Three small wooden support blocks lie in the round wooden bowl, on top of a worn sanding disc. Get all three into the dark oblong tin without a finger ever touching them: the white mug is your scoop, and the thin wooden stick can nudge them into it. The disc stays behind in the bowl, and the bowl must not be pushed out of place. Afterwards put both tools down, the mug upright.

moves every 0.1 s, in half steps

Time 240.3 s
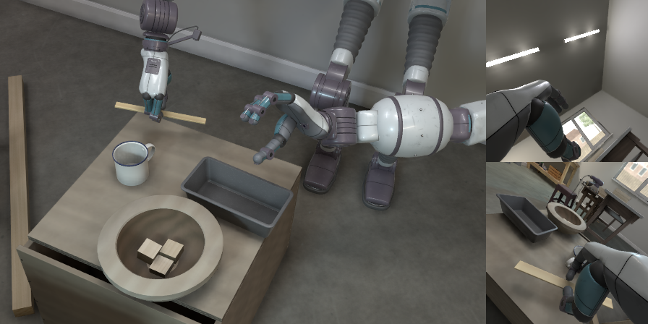C545 R457759548500600500480500402006t523538634i527572635m508556579e464637666 L514700467430509429523597489082t522493653i530391655m506390654e673717513

R492410445499504496500 L477502497t500489500i500510500m500511500
R489420427497506494500 L475502496t500490500i500511500m500511500
R487432411497508492500 L473502496t500490500i500511500m500511500
R487438401497508490500 L473502496t500491500i500511500m500511500
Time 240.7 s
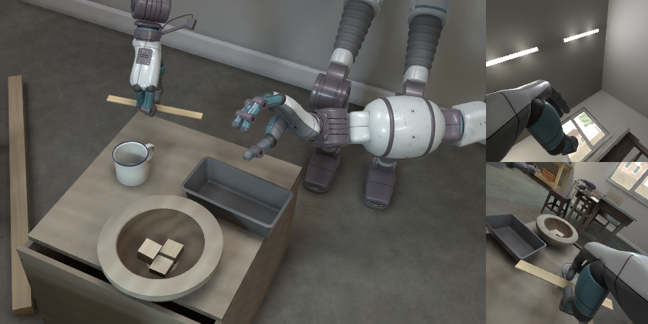C545 R455741532505600499476500403006t523538634i527572635m508556579e457631660 L509701467430509429523597489052t522479653i530407655m506407655e668718513

R487440395497510490500e446484423 L471502498t500492500i500505500m500505500
R487442395497510490500e447482417 L473502496t500498500i500503500m500503500
R489442397497510492500e449474416 L475502496t500497500
R489442399497510492500e451464412 L477500497i500504499m500502499
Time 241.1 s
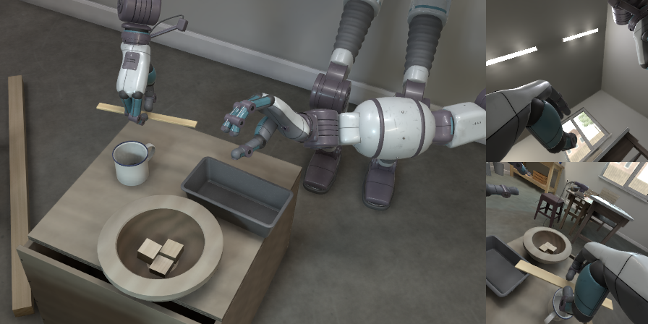C545 R452729511511599496469500405006t523538634i527572635m508556579e447627644 L503701466430509429523597489042t522474653i530411655m506411654e663719512

R487442399497510490500e449444402 L478500499t500499500i500501500m500501500
R487442399495508491500e452428394 L479502497t500499500
R489442399495508491500 L481502497
R494446402497510492500 L481500497
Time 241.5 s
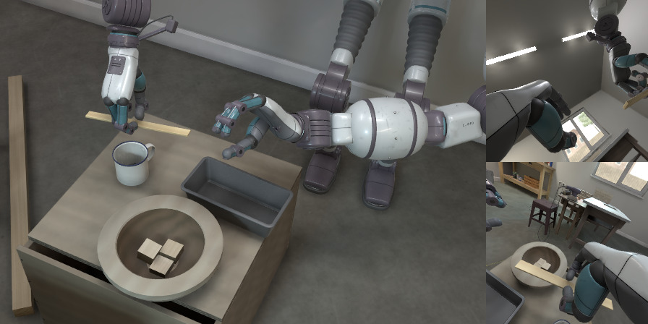C545 R450718491518598493464500407006t523538634i527572635m508556579e437613623 L499701466430509429523597489040t522472653i530412655m506412654e659719512

R509452408497508492500 L484500498
R526462415497506494500 L483500496
R546474429497506494500 L488500498
R561482436497506496500 L490500499
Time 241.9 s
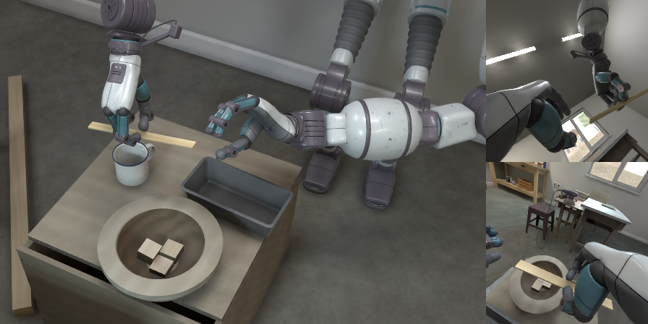C545 R456710474522597490459500409006t523538634i527572635m508556579e433599601 L496701465430509429523597489040t522472653i530412655m506412654e655719511

R565488446497504496500 L494500501
R560492453 L494500499
R543494465498502498500 L494500499
R529496478498502498500 L494502499
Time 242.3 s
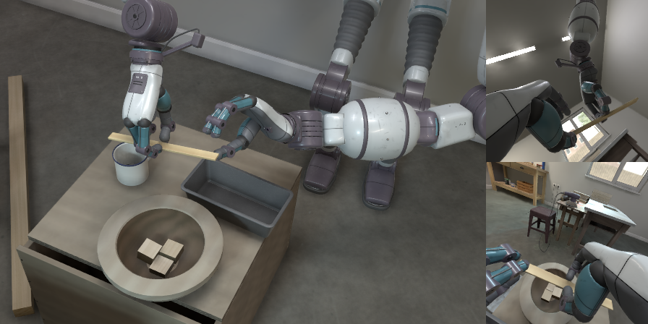C545 R467709466523597489457500410006t523538634i527572635m508556579e432596588 L495701465430509429523597489040t522472653i530412655m506412654e654719511

R513496490 L496502501
R505498495 L498500500
hold
hold
hold
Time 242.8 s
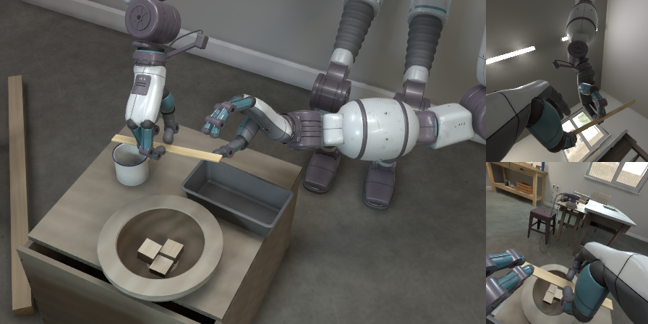C545 R468709465523597489457500410006t523538634i527572635m508556579e432596587 L494701465430509429524597489040t522472653i530412655m506412654e654719511

hold
L496508499499498506500t500498500i500503500m500502500
L492516499498496514500t500495500i500506500m500505500
L484522498497494521500i500506500
L479522495495494523500t500495500i500506500m500505500
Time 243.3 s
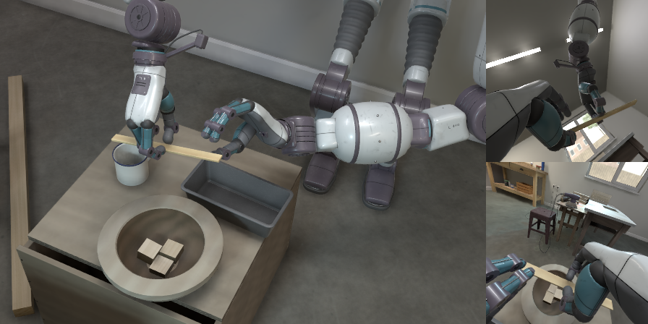C545 R468709465523597489457500410006t523538634i527572635m508556579e432596587 L493704465431502428516598488031t522468653i530417655m506416654e649718510

L478516487496496515500t499496500m500505500
L479508481499498506500t499500500m499500500
L483500478t500494499i500504499m500502500
L488498486t500499500i500500499
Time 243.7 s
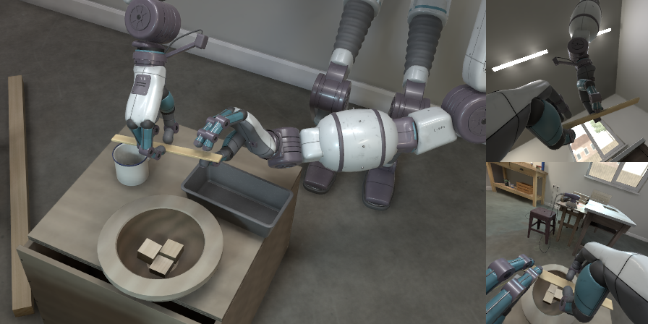C545 R468709465523597489457500410006t523538634i527572635m508556579e432596587 L489706462432496426509599487025t521466653i530421655m506419654e641717508

L493500493t500498499i500501499m500501499
Lt500500501i500498500m500501500
L500500500
hold
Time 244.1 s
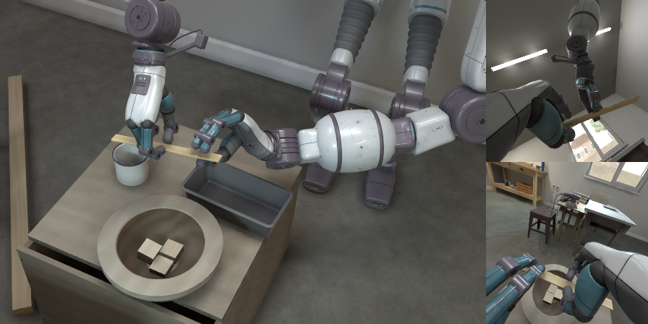C545 R468709465523597488457500410006t523538634i527572635m508556579e432596587 L488705460433497426509599487022t521463654i530421654m506421654e640717508

hold
Lt500495499i500502500m500503500
Lt500493499i500503500m500505500
Li500503501m500505500
Lt500496500i500504500m500505500
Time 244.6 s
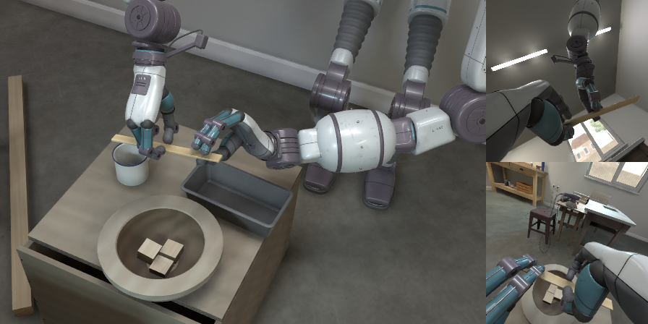C545 R468709465523597489457500410006t523538634i527572635m508556579e432596587 L488706460433497426509599487014t522458653i530423654m506425655e640717508

Lt500497500i500505500m500505500
Lt500497500i500506500m500505500
Lt500496500i500505500m500505500
Lt500499500i500505500m500505500
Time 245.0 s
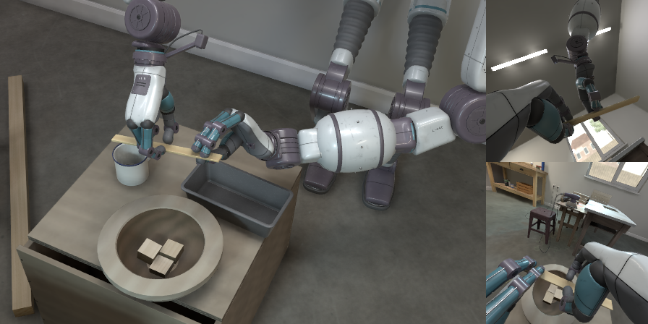C545 R468709465523597489457500410006t523538634i527573635m508556579e432596587 L488706460433497426509599487003t522454653i530430655m506431655e640717508

Lt500501500i500506500m500500499
Lt500495499i500503499m500502499
Lt501486496i500506497m500504498
Lt502478492i500510495m500507497
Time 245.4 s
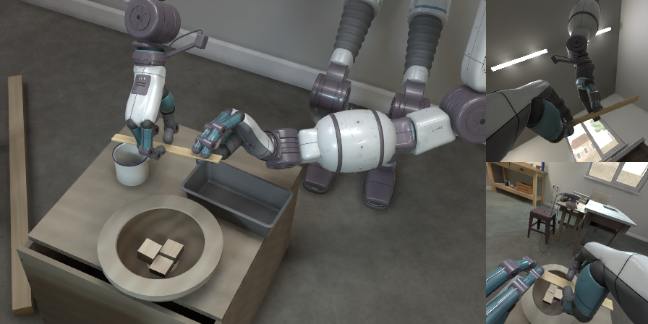C545 R468709465523597489457500410006t524538634i527572635m508556579e432596587 L488706460433497426509599487002t522455654i530433655m506432655e640717508

Lt502478492i500512495
Lm501508496
Li499512495
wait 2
Rt501508497i501494498
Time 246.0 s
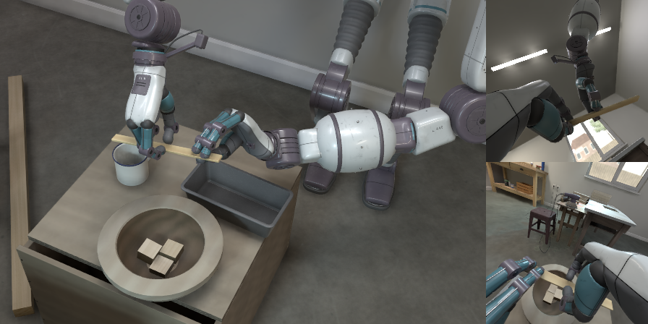C545 R468709465523597489457500410006t524538634i527573636m508556579e432596587 L488706460433497426509599487000t522453653i530433654m506432654e640717508

Rt501500500i500499500
Rt500499500i500501500
hold
Rt500498500i500502500
Rt500498500i500502500
Rt500495500i499505500m500500501
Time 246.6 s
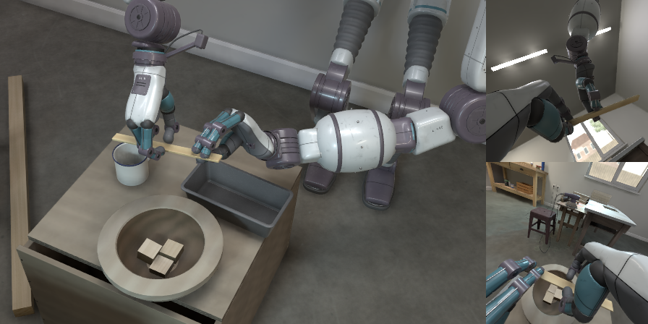C545 R468709465523597488457500410009t524536634i527575636m508556579e432596587 L488706460433497426509599487000t522452653i530433654m506432654e640717508

Rt500493500i498509500m500499506
Rt500492499i498511499m500500507
Rt501491499i499512499m500500507
Rt500494500m500500507
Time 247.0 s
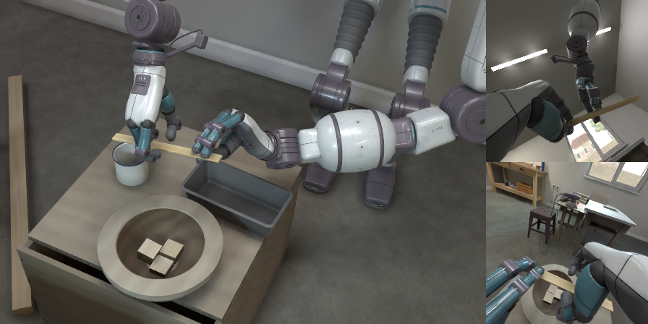C545 R468709465523597488457500410024t524527633i525587635m508555586e432596587 L488706460433497426509599487000t522452653i530433654m506432654e640717508

Rt500498500m500499506
hold
Rm500500502
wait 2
R498496500
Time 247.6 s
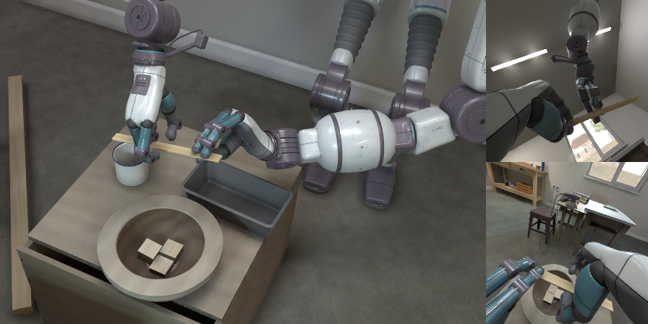C545 R468709465523597489457500410027t524525633i525591635m508554593e432596587 L488706460433497426509599487000t522452653i530433654m506432654e640717508

R496488503
R494476503 L502500498
R491462505 L503500495500500498500
R489452506 L507500491499498494500
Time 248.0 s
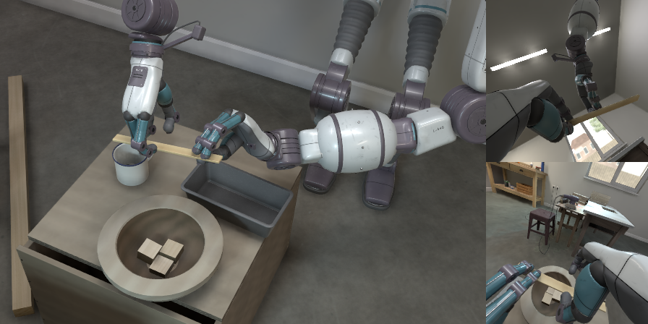C545 R467703465523597488457499410027t524525633i525591635m508554593e433595590 L488706460433497426510599487000t522452653i530433654m506432654e641717508

R489450506 L512498482498498488500e523502503
R490456503 L520500473499498480500e536502499
R490466503 L527500462498498474500
R494478503 L533498453497496468500
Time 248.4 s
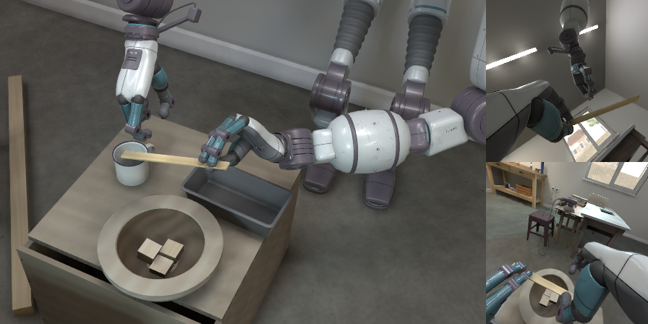C545 R465695466523597488457499410027t524525633i525591635m508554593e433592595 L492706454434506425525596486000t522452653i530433654m506432654e647717507

L537498446497496464500
R500498500 L540498444498496460500
L540498442498496460500
L535500452497496466500
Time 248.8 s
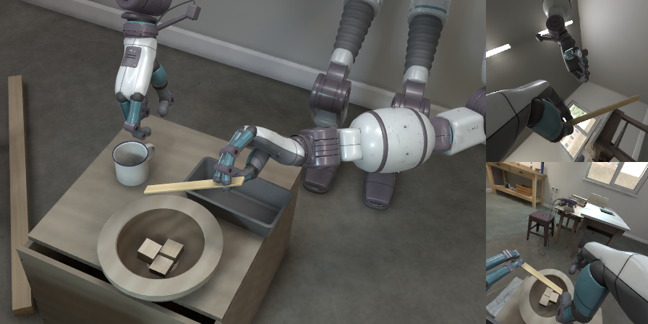C545 R465694466523597488457499410027t524525633i525591635m508554593e433592596 L500706442440521423550585485000t522452653i530433654m506432654e657718508

L525500466498498476500
L515500478499498482500e491520550
L513498480500498486500e480522557
L513502480500496486500e476520558
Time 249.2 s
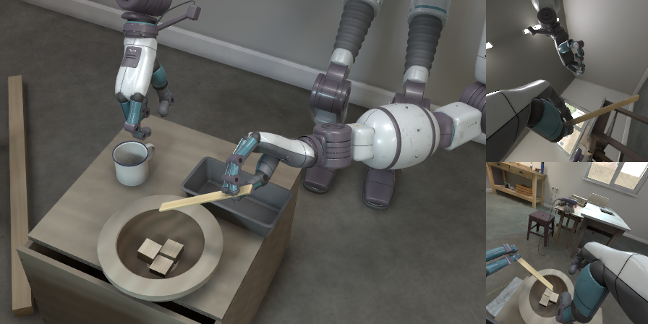C545 R465694466523597488457499410027t524525633i525591635m508554593e433592596 L504706437444527422560578485000t522452653i530433654m506432654e656721517

L515504480500496486500e477514550
L513496478498498486500e511492480
L517494475497498482500t503479492m500509496e554462397
L523496464497498478500e572440356
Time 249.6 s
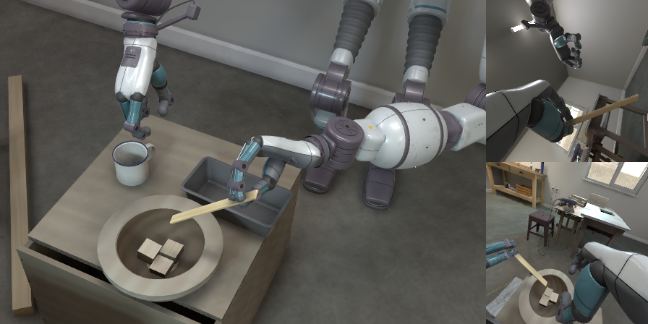C545 R465694466523597488457499410027t524525633i525591635m508554593e433592596 L507706432449532420569571485000t522452653i530433654m506433654e658720514

L523504466498498476500e560438372
L518502471499498480500e544442399
L515502478500498484500e531450421
L510500486501500490500e519468453
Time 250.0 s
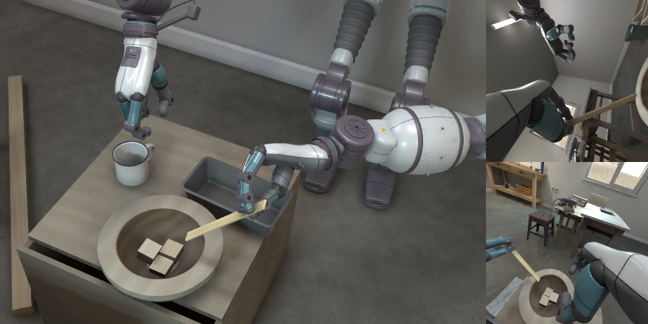C545 R465694466523597488457500410027t524525633i525591635m508554593e433592596 L511707427455537419577561485000t522452653i530433654m505433654e667709493

R500500500 Le507486481
hold
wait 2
Rt501499502i499502504m500500502 L500500498
Rt501492512i499512514m499501518
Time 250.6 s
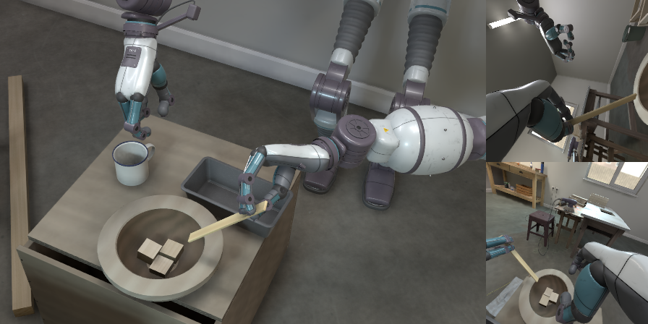C545 R465694466523597488457500410027t524525633i525591635m508554593e433592596 L511707427455538419578561485000t522452653i530433654m505433654e668707491

Rt502479519i502526518m498522545
Rt500469516i503528513m497560555
Rt498472506i506520504m498569538
Rt496484500m500542515
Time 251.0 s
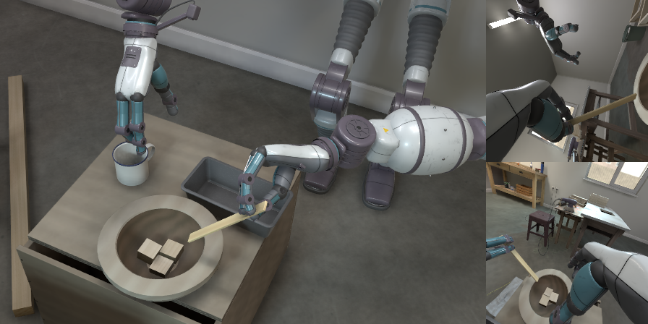C545 R465694466523597488457499410090t525498654i526622655m506594650e433592596 L511707427455538419578561485000t522452653i530433654m505433654e668707491

Rt497493498i503506499m500521500
Rt498497499m500510499
hold
hold
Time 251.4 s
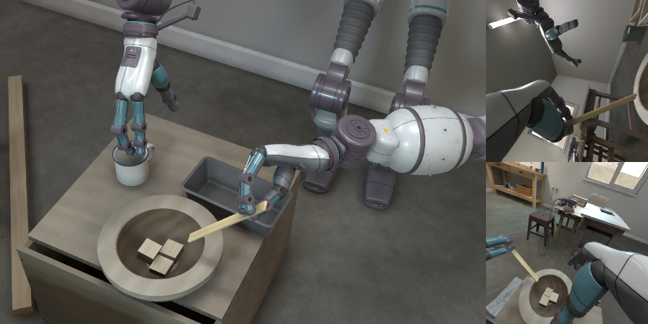C545 R465694466523597488457499410119t521486652i530630653m506629654e433592596 L511707427455538419578561485000t522452653i530433654m505433654e668707491

hold
R496500501500502500500
R492504503
R485506508500504500500
R479510511500506500500
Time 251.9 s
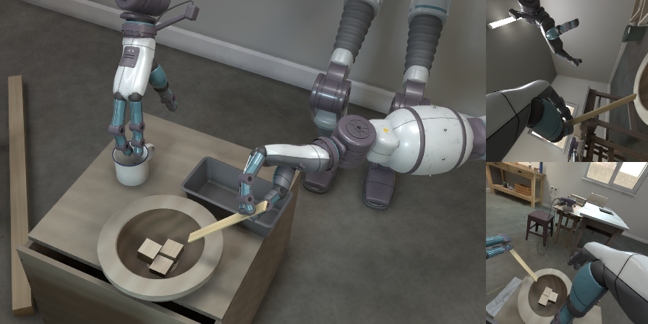C545 R464695467523597488456500410119t521486652i530630653m506630654e433593597 L511707427455538419578561485000t522452653i530433654m505433654e668707491

R474510514498510500500
R468514517498510500500
R463516522498512500500
R457520525498514502500
